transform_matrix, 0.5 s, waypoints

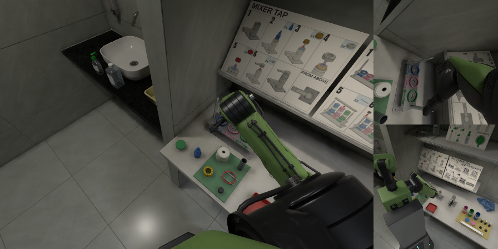R 423 -374 279, -10 -49 -86, 98 -20 0, 96, tips 15 -12 123, 23 106 124, 6 106 125, -10 40 66. Base. Head -25 53. Camera 117 -31 787, 55 -25 -80, -42 -91 0
matrix: 0.171 0.980 -0.101 0.423 0.848 -0.199 -0.492 -0.374 -0.502 -0.002 -0.865 0.279; gripper: 0.096; thumb: 0.015 -0.012 0.123; index: 0.023 0.106 0.124; middle: 0.006 0.106 0.125; ring: -0.010 0.040 0.066
base: 0.000 0.000 0.000
head: -0.436 0.924

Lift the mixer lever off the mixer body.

matrix: 0.179 0.978 -0.105 0.422 0.846 -0.207 -0.491 -0.375 -0.502 -0.002 -0.865 0.278; middle: 0.005 0.106 0.125
base: -0.002 0.000 -0.245
